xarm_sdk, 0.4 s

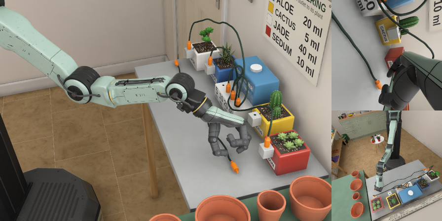R 872 -261 41, 21 -58 -79, 94 34 0, 13, tips 22 34 129, 23 79 131, 8 53 89, -13 49 80. Camera 792 -1160 907, -10 79 -61, 99 9 -5
arm.set_servo_cartesian([872.5, -261.5, 41.4, -179.9, 37.9, 109.9])
arm.set_gripper_position(97)
arm.move_thumb(21.8, 33.7, 128.5)
arm.move_index(23.1, 79.2, 130.7)
arm.move_middle(8.3, 52.7, 89.1)
arm.move_ring(-13.5, 48.6, 79.9)

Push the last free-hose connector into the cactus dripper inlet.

arm.set_servo_cartesian([878.2, -278.4, 13.9, -179.9, 37.9, 110.0])
arm.move_index(22.4, 79.5, 130.7)
arm.move_middle(8.3, 52.6, 88.7)
arm.move_ring(-13.5, 48.6, 79.8)
